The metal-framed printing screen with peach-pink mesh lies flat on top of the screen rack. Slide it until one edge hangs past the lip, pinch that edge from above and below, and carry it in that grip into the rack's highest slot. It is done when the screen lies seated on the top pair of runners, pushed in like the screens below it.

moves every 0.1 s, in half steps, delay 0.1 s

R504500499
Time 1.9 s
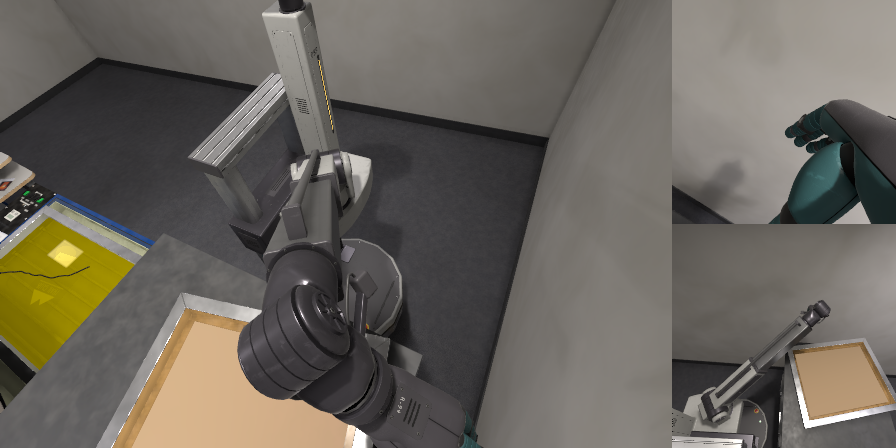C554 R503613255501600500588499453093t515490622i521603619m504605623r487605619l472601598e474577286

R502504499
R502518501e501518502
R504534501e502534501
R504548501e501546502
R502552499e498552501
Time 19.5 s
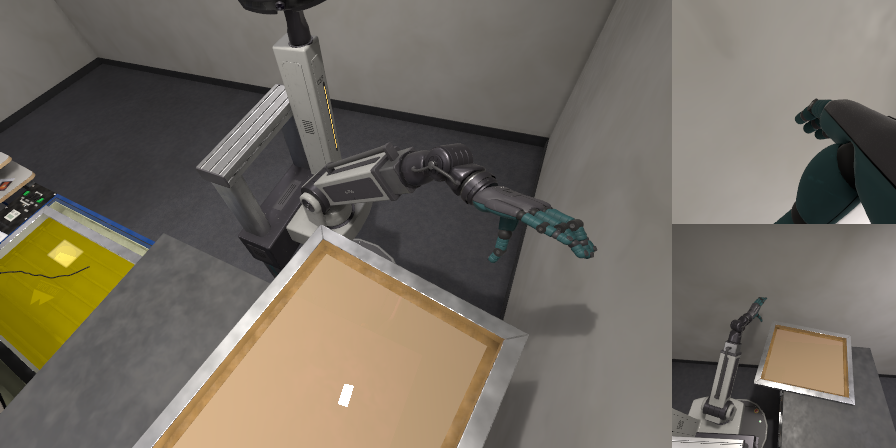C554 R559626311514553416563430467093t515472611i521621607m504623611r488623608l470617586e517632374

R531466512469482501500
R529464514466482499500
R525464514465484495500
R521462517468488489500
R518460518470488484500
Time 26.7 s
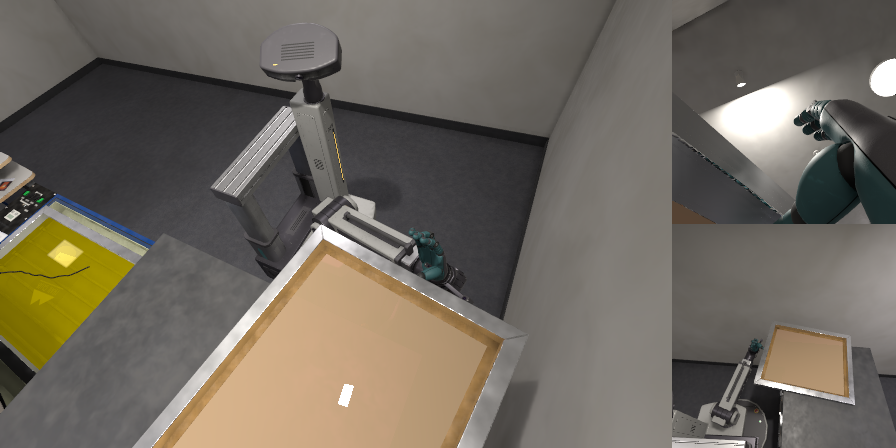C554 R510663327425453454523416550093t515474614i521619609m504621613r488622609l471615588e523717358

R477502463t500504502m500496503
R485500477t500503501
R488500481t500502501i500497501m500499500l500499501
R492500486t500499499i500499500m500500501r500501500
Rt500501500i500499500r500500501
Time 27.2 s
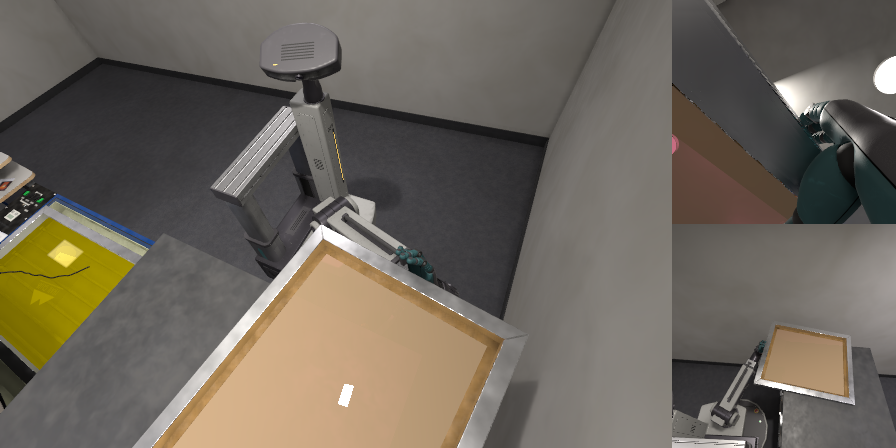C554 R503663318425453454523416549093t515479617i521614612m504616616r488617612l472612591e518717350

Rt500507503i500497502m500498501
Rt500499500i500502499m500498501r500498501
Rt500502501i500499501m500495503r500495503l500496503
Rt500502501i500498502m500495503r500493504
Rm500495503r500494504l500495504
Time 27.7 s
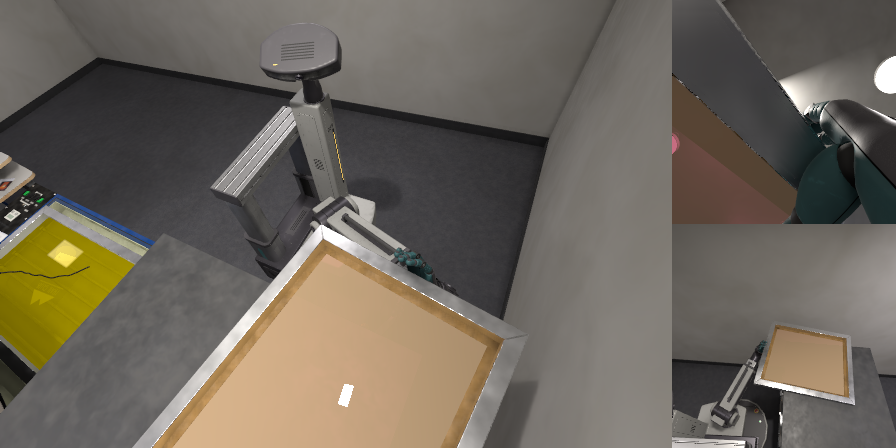C554 R503663318425453454523416549093t515481618i521613613m504613619r488614615l472610593e518717349

Rt500503501i500496503m500495503r500494503l500495504
Ri500495503m500495503r500493502l500495504
Rt501502501i500494503m500495502r500493501l500495503
Rt500503502i500494503m500495501r500497501l500495503
Rt500503502i500495502m500495500r500496500
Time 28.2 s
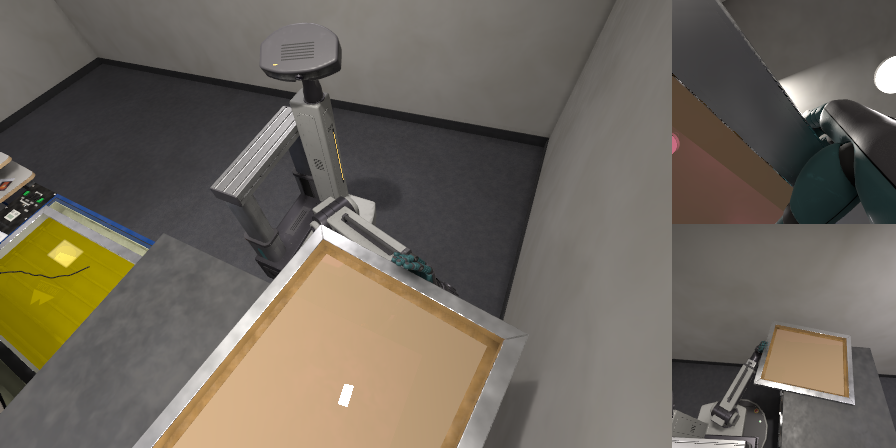C554 R503663318425453454523416549093t515485619i521605618m504605623r488603619l472602598e518717349

Rt500505502m500495500r500494500l500499501
Rt500505501i500497501m500495500l500499500
Rt501500500m500494500r499495500l500499500
R501500498t500499500m500495500r499495500
Rm500495500r500495500l500502499
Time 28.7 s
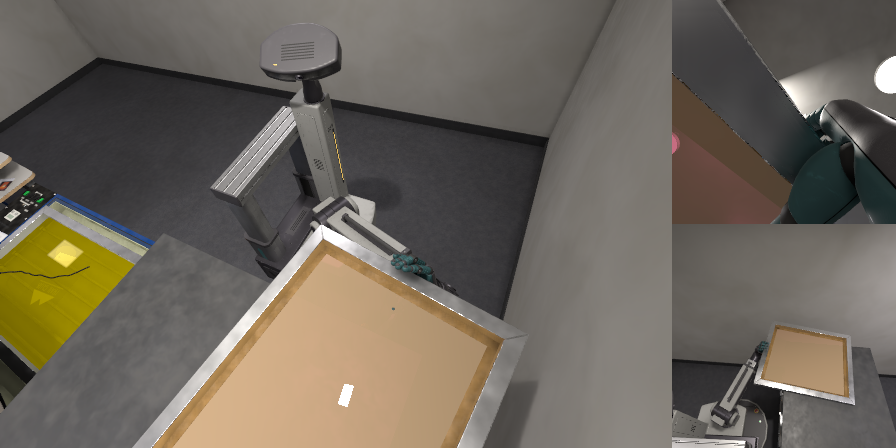C554 R503663318425453454523416549093t515489621i521600620m504596623r487596619l472599600e518717349

Rm500495500r500495500
Rm500495500r500494500
Rm500495500r500494500
Rm500495500r500495500l500502499
Rm500495500r500495500l500503498
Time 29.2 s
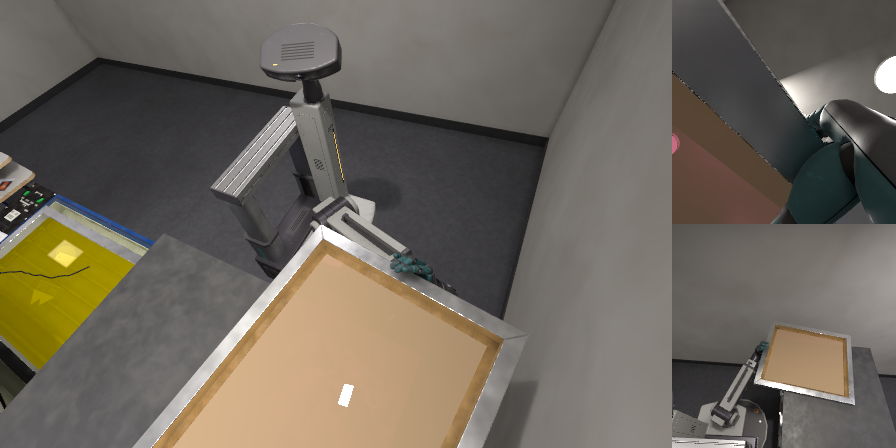C554 R503663318425453454523416549092t514488621i521600620m504589623r487587619l472601599e518717349

Ri501504499m500495500r500495500
Rm500495500r500495500
Rm500495500r500495500
Rm500495500r500495500
Rm500495500r500495500
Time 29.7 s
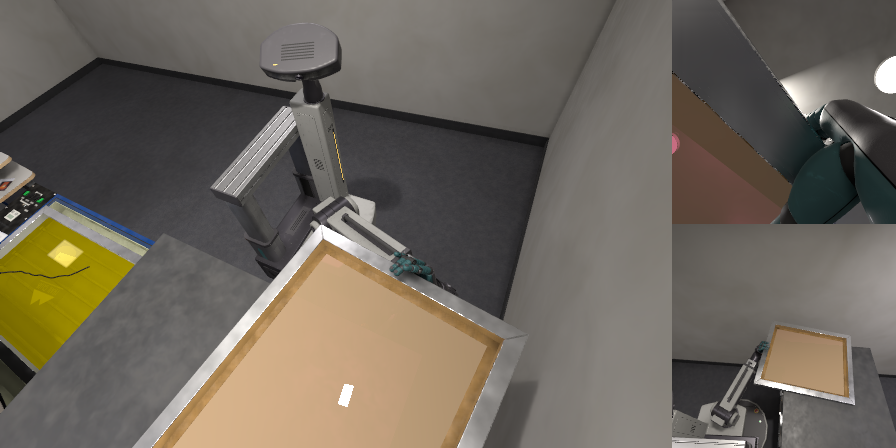C554 R503663318425453454523416549089t514488621i522604619m504581623r487579619l472604597e518717349

Rm500495500r500495500
Rm500495500r500495500
Rm500495500r500495500
Rm500495500r500495500
Rm500495500r500495500
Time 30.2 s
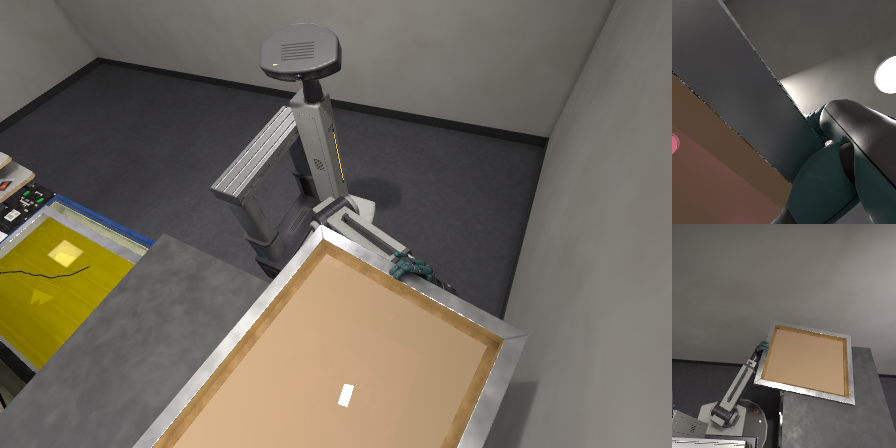C554 R503663318425453454523416549085t514488621i522604619m504573623r488571619l472604597e518717349

Rm500495500r500495500
Rm500495500r500495500
Rm500495500r500495500
Rm500495500r500495500
Rm500495500r500495500
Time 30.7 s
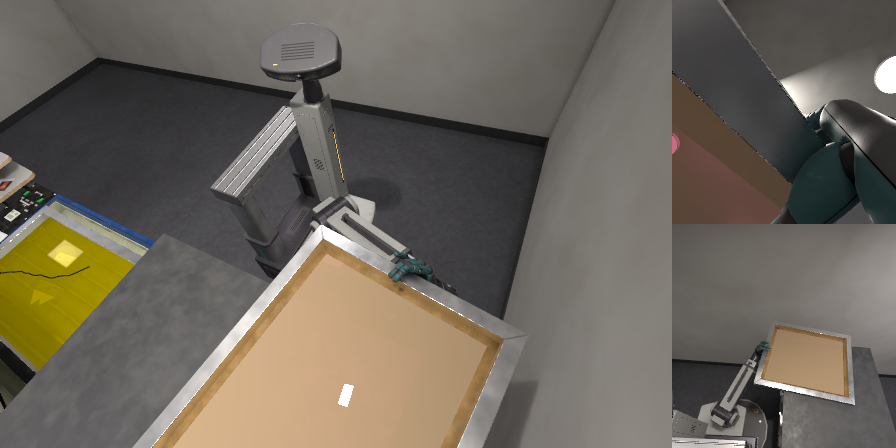C554 R503663318425453454523416549082t515488621i522604619m504565623r488563619l472604597e518717349

Rm500495500r500495500
Rm500495500r500495500
Rm500495500r500495500
Rm500495500r500495500
Rm500495500r500495500
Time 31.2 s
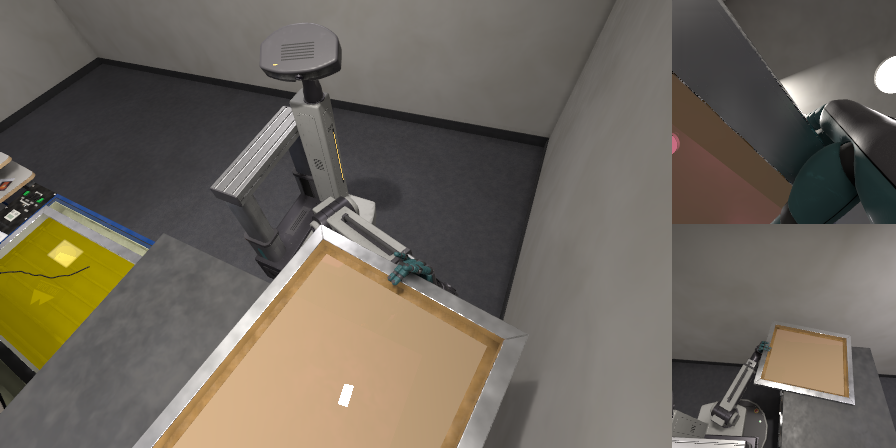C554 R503663318425453454523416549078t515488621i522604619m504557623r487555619l472604597e518717349

Rm500495500r500501500
Rt501512503i499495502m500498499r500519500
R501502498500500500500t501528503i499487503m500496497r500521499
Rt501534502i499485504m500495497
Rt501524502i500493502m500498499
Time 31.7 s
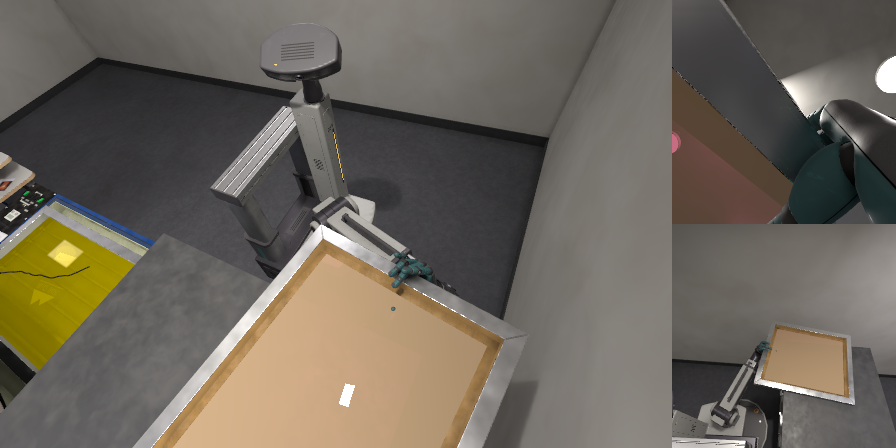C554 R503664317424454454522415549064t514494623i521595621m504551621r487572620l472604597e518717349

Rt503517501i500499500m500499500r500498500
Rr500498500
Rt504518501
Rr500498500
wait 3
R499468498r500501500
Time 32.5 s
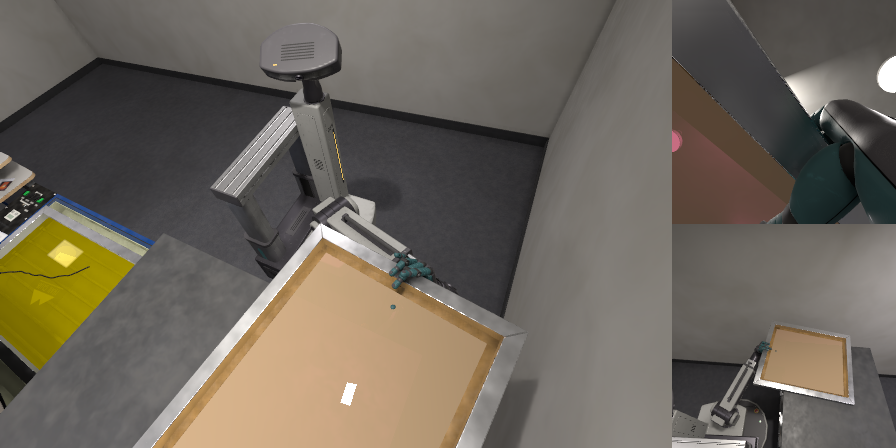C554 R503664318424454453522415548059t513496623i521591622m504550621r487571619l472604597e518717350

R499440496498500501500t504517501
R496430495m500498499
R493424491499500502500t506520501i500499500
R491424490501500502500t507522501r500499500
R491428490502502499500t508524501i500498500
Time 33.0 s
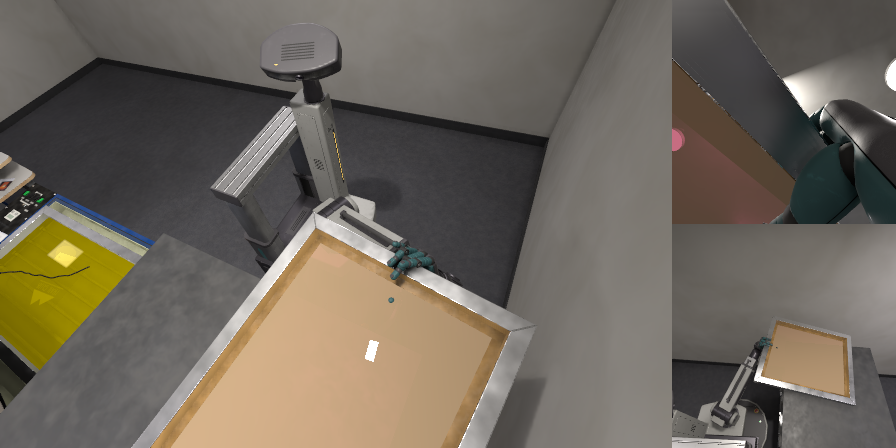C554 R502649316423457452520414546062t511494623i521591622m504552621r487572619l472604597e518705349

R493432490502500499500t508526501i500498500m500495498
R492432488502500499500
R490432486502500499500
R489432484502500499500t509529501i500499501m501495498r500501500
R489432484503500497500t509531501i500498501
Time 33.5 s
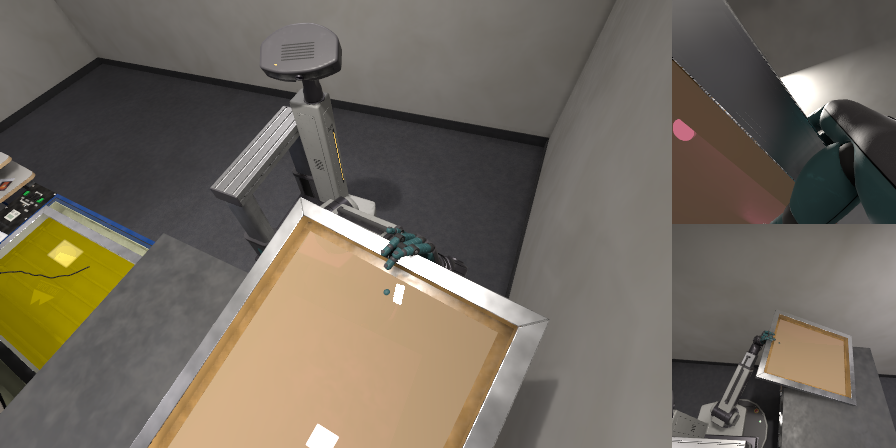C554 R500632313421465449515409539062t511493623i521588622m503552621r487571619l472604597e519688348

R487432483503500497500
R486434481503500497500t509532500m500494498r500499500
R486440481503500497500i500499500
R492460488501500502500t509533500
Rt509534500i500499500m501494497r500501500
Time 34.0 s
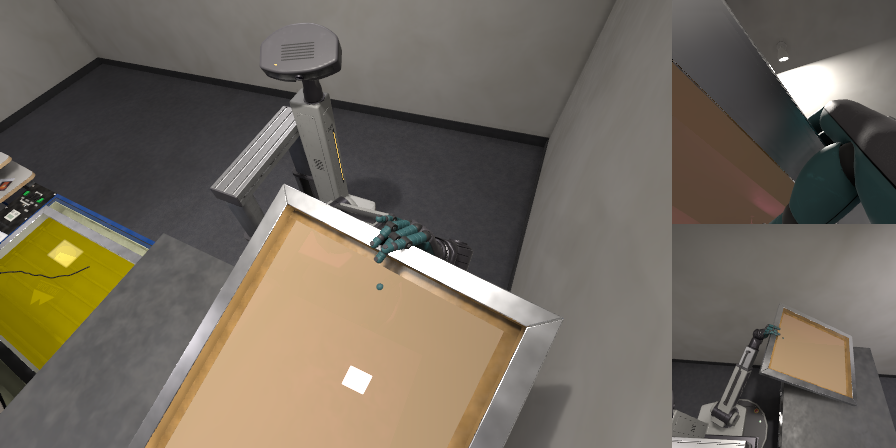C554 R496616308419476447509405530061t511493623i521586623m503552622r487571619l472604597e520670346

Rt509536499i500498500l500499501
R502496499493500504500t509537499i500498500m501493497
Rt509539499i500498500r500499500
R500492500
R494474493496500501500t510541498i500498500m501492496r500498500l500499501
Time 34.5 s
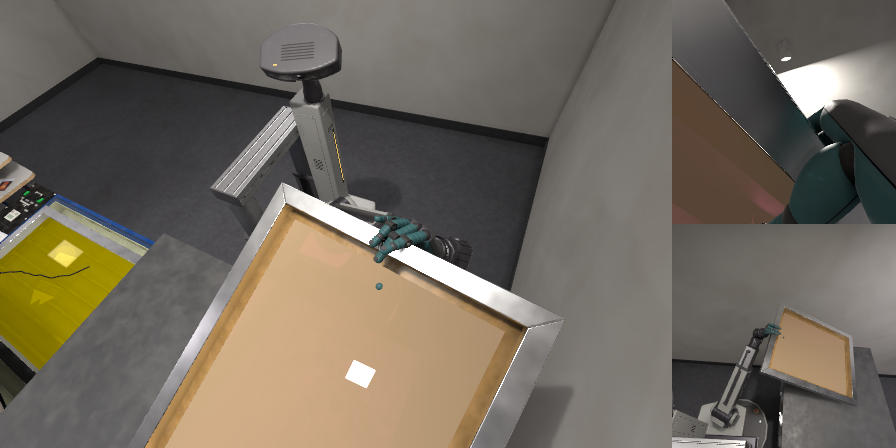C554 R496615308419476447509405530059t512493623i520583623m504552621r487571619l472603598e520668346

R489454484502500499500t510542497i500497500r500501500
R486444479504500499500
R485442477503500497500t509542497r500502500l500498501
R485444477501500498500r500499500
R483444478502500499500
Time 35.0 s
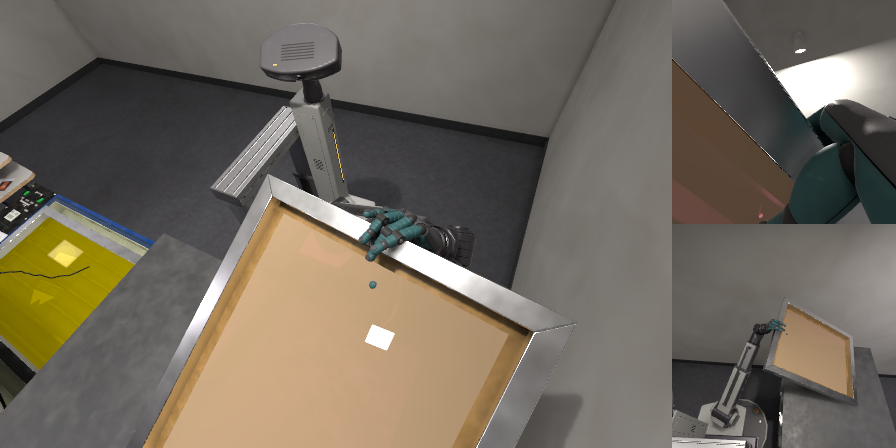C554 R493604303418485445503402522056t513495623i520580623m505551620r487572619l471601599e520656344

R483446476502500499500t509541497r500498500l500501499
R483446476501500498500r500501500l500502499
R483448476501500498500
R482446474502498499500
R482446474504498499500t509541497r500499500l500499500
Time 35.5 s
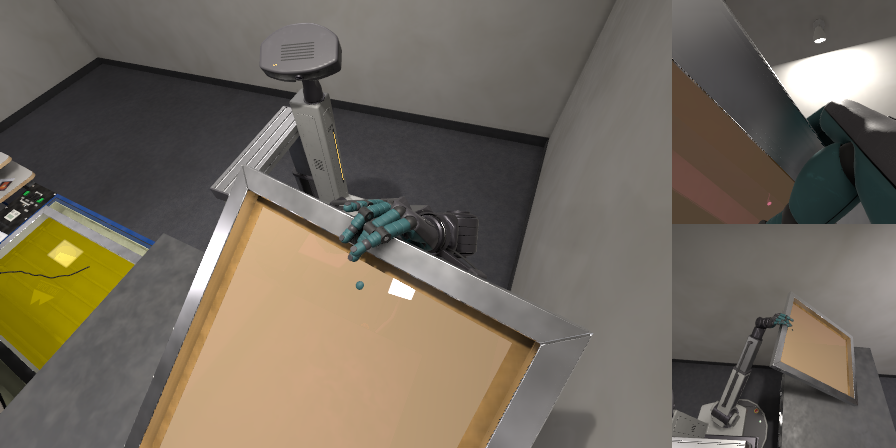C554 R488591296417495444497401513056t513495624i520580623m505551621r487572619l471602598e518640339

R483446476503500497500
R483446476501500498500
R485450477501500498500r500501500l500502499
R492466488
hold
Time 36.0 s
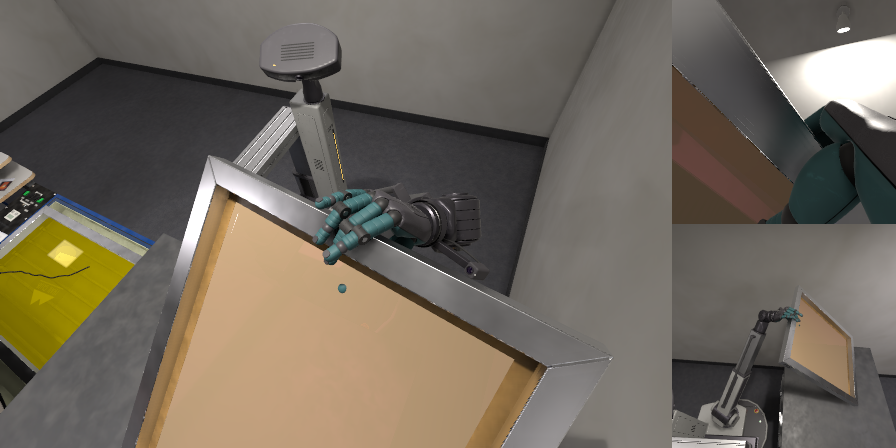C554 R483579289417505444490401505055t514496624i520580623m505552621r487571619l471602598e516623334

Rt509539497m499490495r500499500
R502496501
hold
R501486502t512539497m503492496r500501500
R501468502e497480497
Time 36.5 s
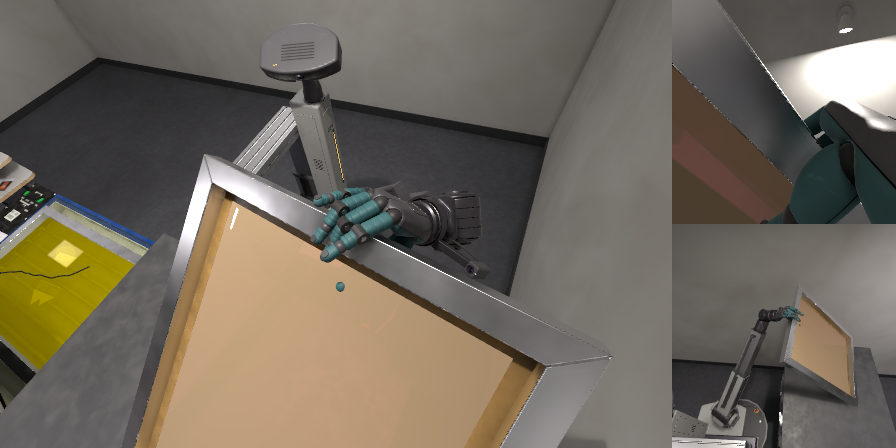C554 R483579289417505444491401504055t512496624i520580623m502552621r487571619l471603597e516622334

R502452501493500504500e496464495
R503446503t509539497m501488495r500499500e499458496
R504450505m500486493r501496499e499462496
R504460505e497472497
R503476503m497485492
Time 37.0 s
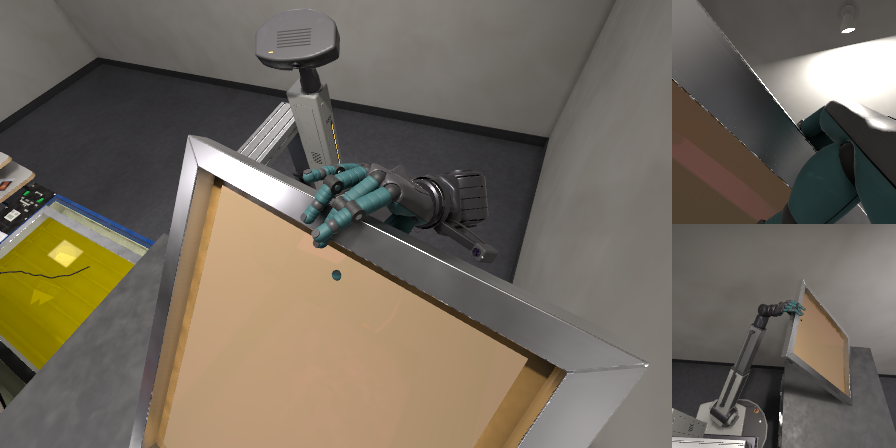C554 R483568289418507444489401503058t514494623i521580623m508554623r488572619l471603597e516611334

R502490501488502510500
R501494502485502513500
Rt511542497
R501492502486502510500
R503492503485502513500t513543497r500499500
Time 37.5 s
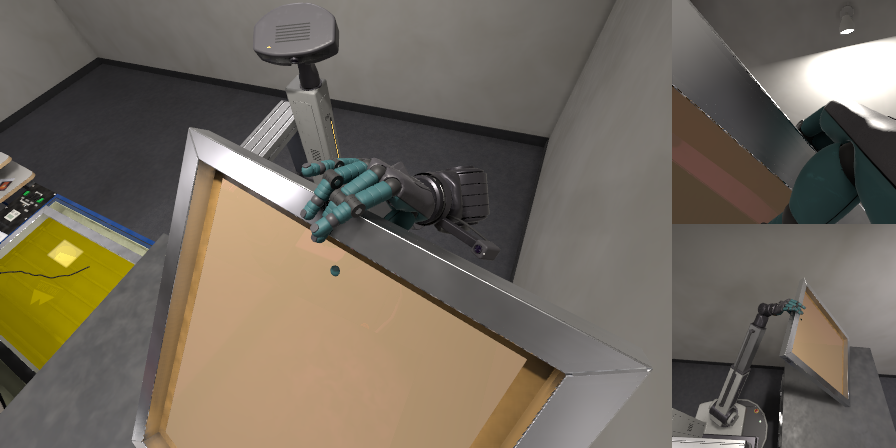C554 R483567289418506443490401504059t512493623i521580623m506554622r488571619l471603597e516609334

R503486503483502513500
R501472502t515544497m499487493e496482495
R501458502e496468495
R501460504t505543498m499489495r500498500
R501476504e496486495
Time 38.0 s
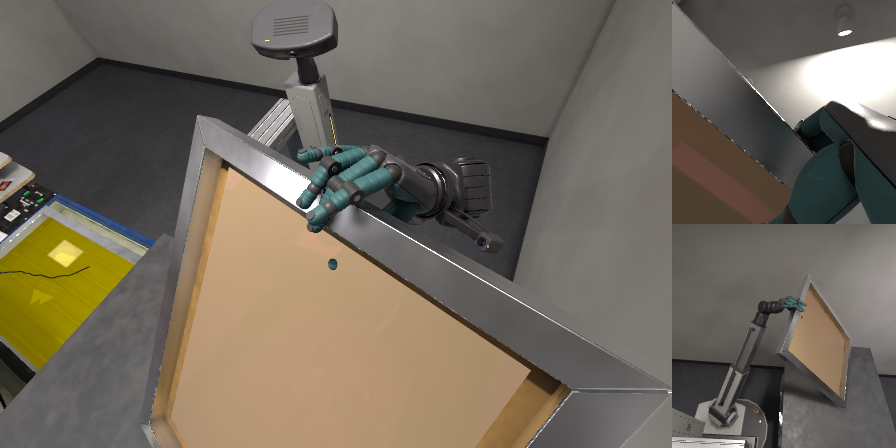C554 R483561289418505443490401505061t512492623i521580623m506555623r488571619l471603597e516605334

Rr499500500
R501492502487504514500m499487494r499503500
hold
Rt510544498m499485493r500499500
Rt513543499m500486493r501496500
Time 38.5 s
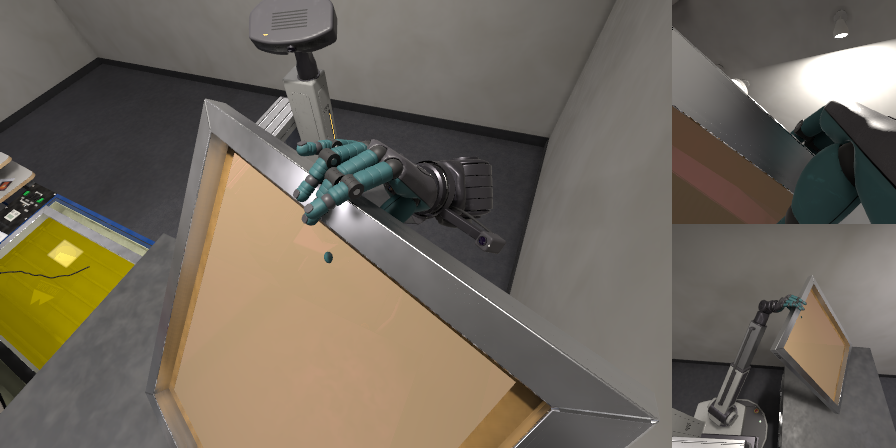C554 R483560289417503444492401506064t505490622i521580623m504558624r487572619l471603597e516604334

R501496502498500501500t508521503m501493497r500498500
Rt503500501m501499500r500502500
R501496502495504504500t501499500i500501500m501502501l500501500
R498500501496508501500t501500500m501503501r500503500l500501499
R494502495501510496500t500503500i500502500m501503500r500502500l500502499
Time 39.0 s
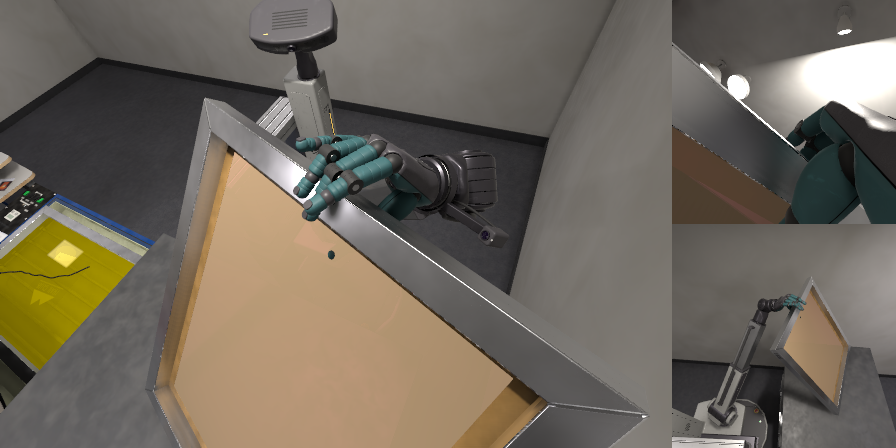C554 R483560290416506446489401505069t505485620i521581623m504558624r487572619l471604597e516602334

R494502495504512493500t500503500i500503500m501503500r500503500l500502498
R494502495506512492500t501502500i500504500m500504500r500504500l500503498
R495500497506512492500l500502499
R494500495506512492500l500499500
R494500495506512492500t501506501
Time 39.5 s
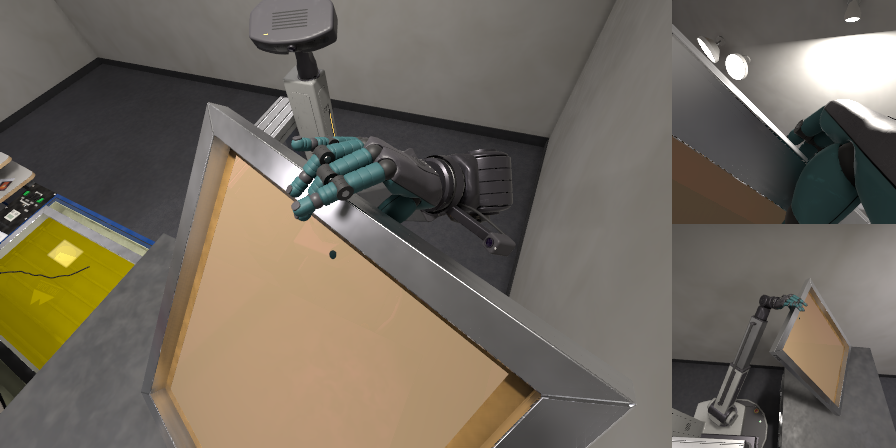C554 R481561290412515455482402502078t505481619i521585623m505563624r487577619l471607595e519599330

R497500497504510493500t502507502l500498501
R499498498t502507502l500498502
Rt502507502l500497502
Rt505507502i500502500m500498499l500499501
Rt510506502i500498500m499493499r500497500l501498501
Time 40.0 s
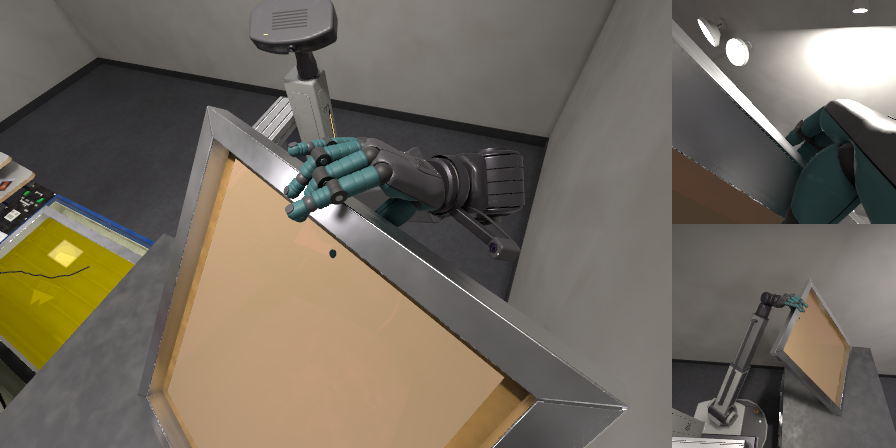C554 R481561290410520461478402500076t505484619i521585623m505563624r487577619l471603597e521596328

Rt509504502m499492499r500495500l501498502
Rl500497502
Ri500497500m500494500r500496500l500498501
Rr500496500l500498501
Ri500498500r500496500
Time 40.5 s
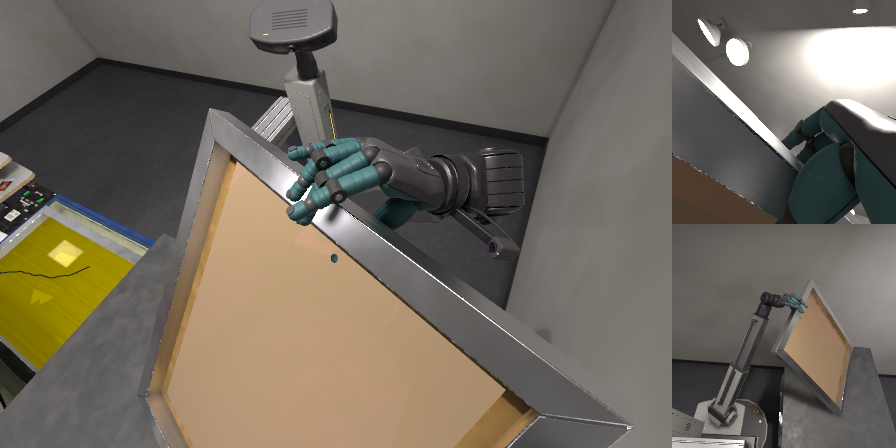C554 R481561290410520461478402500070t512483620i521582623m504553623r487571619l472600599e521596328

Ri500498499r500496500l500501500
Ri500498500r500496500l500501500
Ri500497500r500496500
Ri500494500r500496500l500498501
Ri500495500r500496500l500497502
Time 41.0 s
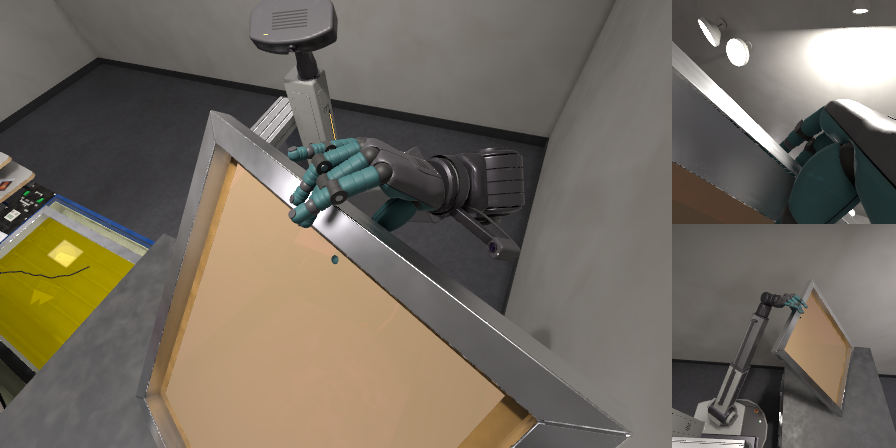C554 R481561290410520461478402500067t513483620i521578623m504551623r488565619l472600599e521596328

Ri500495500r500496500
Ri501495500r500496500l501500500
Ri501495500r500496500l500498501
Ri500495500r500496500l500496502
Ri500495500r500496500
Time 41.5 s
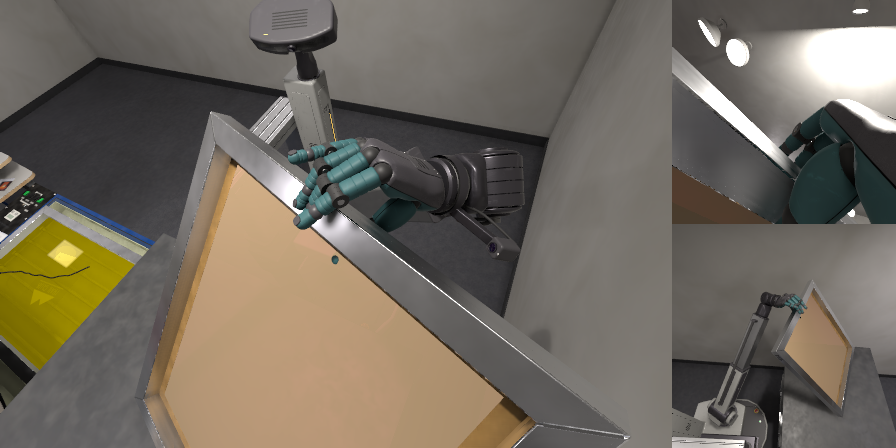C554 R481561290410520461478402500063t513483620i521570623m504551623r488559619l472596601e521596328

Ri500495500r500496500l501496502
Ri500495499r500496500l501496502
Ri500495499r500496500l500496502
Ri500496499l500496501
Ri500499500l500496501
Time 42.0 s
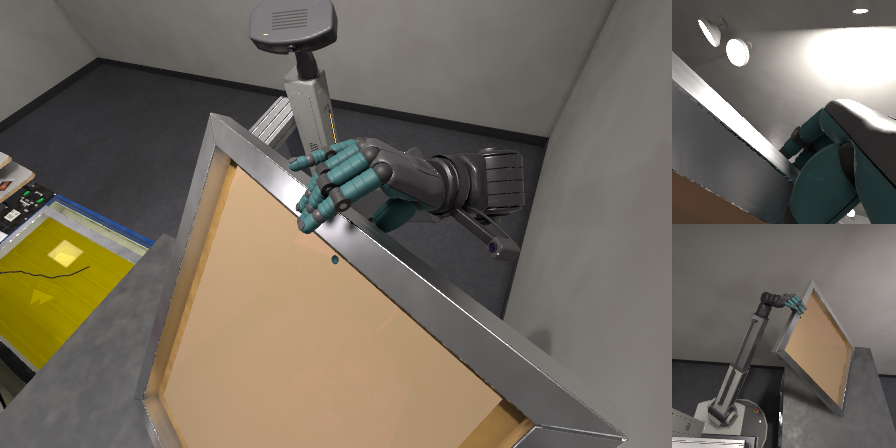C554 R481561290410520461478402500059t513482620i521562622m504551623r488552619l472590604e521596328

hold
Rl500501500
Ri500499500
Rl500501500
Rl500497501
Ri500499500l500496501
Rl500496501
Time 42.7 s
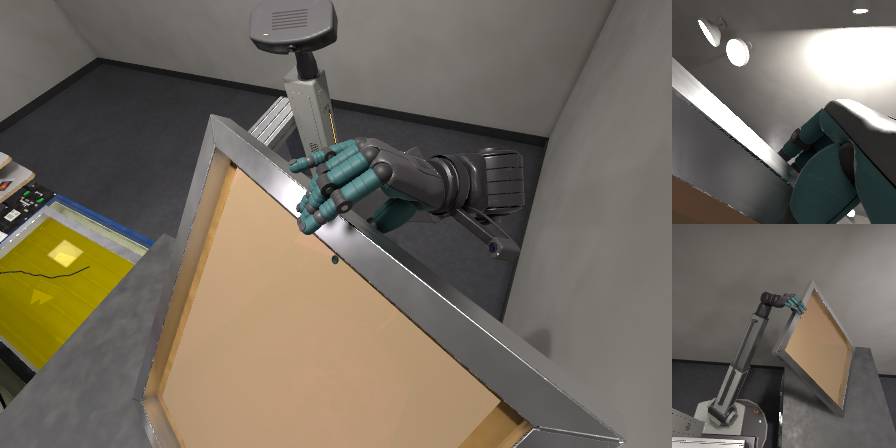C554 R481561290410520461478402500058t513482619i521561622m504551623r488551619l472587605e521596328

Ri500499500l500497501
Ri500497499l500499500
Ri500495499l500499500
Ri500497499l501496501
Ri500502500l500497501
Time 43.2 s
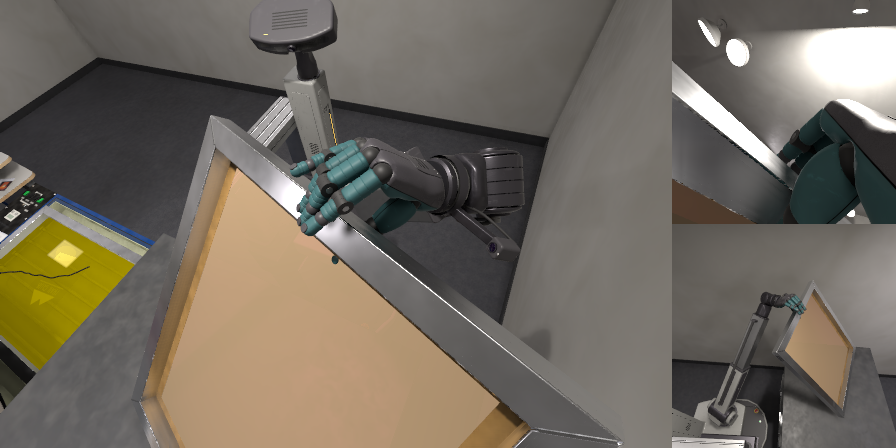C554 R481561290410520461478402500057t513482619i521557622m504551623r488551619l472583606e521596328

Ri500501500
Ri500496499l500497501
Ri500497499l501495501
Ri500502500l501495501
Ri500501500l500495501
